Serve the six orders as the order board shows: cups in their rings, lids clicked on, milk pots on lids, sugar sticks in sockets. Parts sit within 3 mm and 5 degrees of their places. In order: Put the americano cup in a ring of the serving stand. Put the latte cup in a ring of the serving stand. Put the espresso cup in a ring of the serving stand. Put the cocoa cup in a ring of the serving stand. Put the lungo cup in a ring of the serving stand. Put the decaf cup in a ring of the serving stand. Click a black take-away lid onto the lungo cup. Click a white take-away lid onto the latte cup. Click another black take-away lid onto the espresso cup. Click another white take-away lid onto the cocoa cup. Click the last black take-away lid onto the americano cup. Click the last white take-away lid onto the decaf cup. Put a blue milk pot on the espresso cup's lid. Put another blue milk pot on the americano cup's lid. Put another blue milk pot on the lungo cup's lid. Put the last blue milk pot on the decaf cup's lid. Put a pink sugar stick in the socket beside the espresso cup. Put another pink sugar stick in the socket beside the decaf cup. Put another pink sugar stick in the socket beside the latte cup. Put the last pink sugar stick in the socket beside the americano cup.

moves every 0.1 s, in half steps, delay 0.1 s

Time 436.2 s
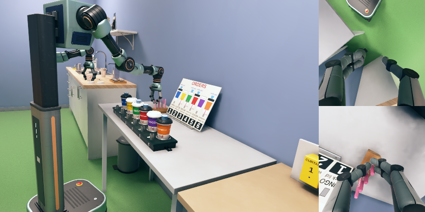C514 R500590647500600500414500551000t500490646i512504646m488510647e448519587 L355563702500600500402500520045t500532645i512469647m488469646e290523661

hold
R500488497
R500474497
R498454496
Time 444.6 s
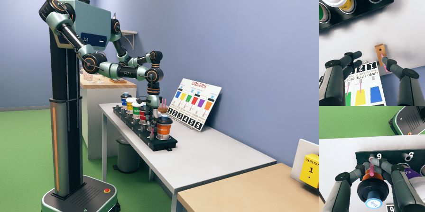C514 R498583494500600500453500588005t500487646i512506646m488513647e422516518 L496563636500600500487500599045t500532645i512469647m488469646e435523684

hold
Rm500503500
Ri500503500
hold
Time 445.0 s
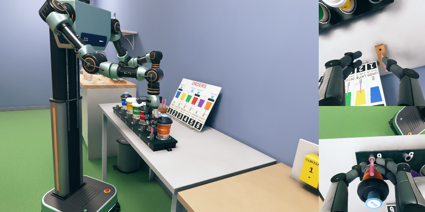C514 R498582494500600500453500588023t500479646i512519647m488520647e422516518 L496563636500600500487500599045t500532645i512469647m488469646e435523684

hold
hold
hold
R496498498
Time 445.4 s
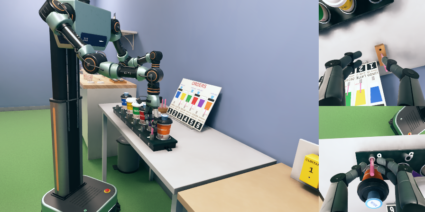C514 R498582494500600500453500588024t500479646i512520646m488520647e422516518 L496563636500600500487500599045t500532645i512469647m488469646e435523684

hold
hold
hold
R497476500 L508486519t500492500i500508500m500508500
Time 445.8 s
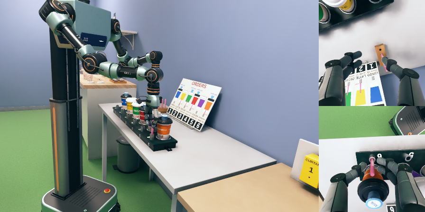C514 R498582493500600500453500588024t500479646i512520646m488520647e422517518 L496563636500600500487500599045t500532645i512469647m488469646e435523684

R497452500 L521478539t500498500i500502500m500501500
R497430502 L532488558t500495499i500504499m500504499
R497422502 L535512563t500495500i500505500m500505500
R497428500 L530544552t500495500i500505500m500504500
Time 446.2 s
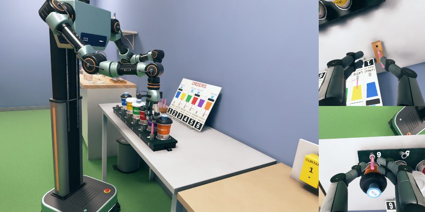C514 R498576493501600500453500588024t500479646i512520646m488520647e421517519 L499560641500600500487500599038t500528645i512473647m488473646e439514693

R496442498 L518570536m500504501
R496466498 L507576517t500499500i500501500m500501500
R498484497 L502566506t500497499i500502499m500502499
L498538501t500498500i500502500m500503500
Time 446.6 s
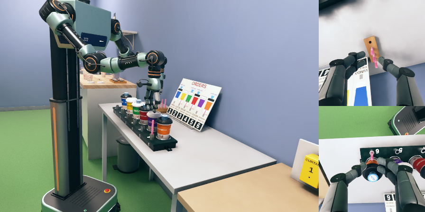C514 R497563494501600500453500588024t500479646i512520646m488520647e422516519 L505573651499600500487500599029t500523645i512478646m488477647e437514693

Lm500502500
Lt500497500i500503500m500503500
Lt500500501i500501500m500501500
L497498500t500498500i500502500m500502500
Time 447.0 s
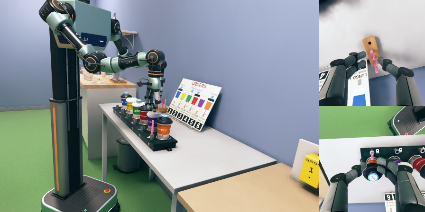C514 R498562493500600500453500588024t500479646i512520646m488520647e423516519 L505578651500600500487500599024t500521645i512480646m488480646e436517691

Lt500501500i500500501m500500501
L499506498t500501500
L500522500i500499500m500499500
L500536500
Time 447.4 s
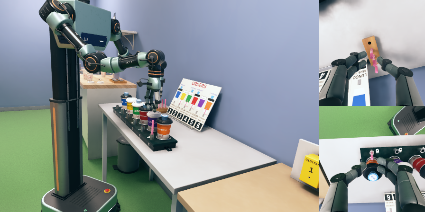C514 R498562493500600500453500588024t500479646i512520646m488520647e423516519 L505579651500600500487500599023t500520645i512480647m488480647e436518690

L499542498
L499538498
L497532500
L497522500
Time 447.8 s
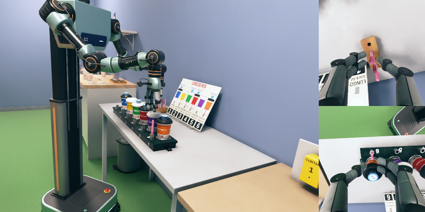C514 R498562493500600500453500588024t500479646i512520646m488520647e423516519 L506587651500600500487500599024t500521645i512480646m488480647e434522686

hold
hold
hold
Lt500495500i500505500m500505500
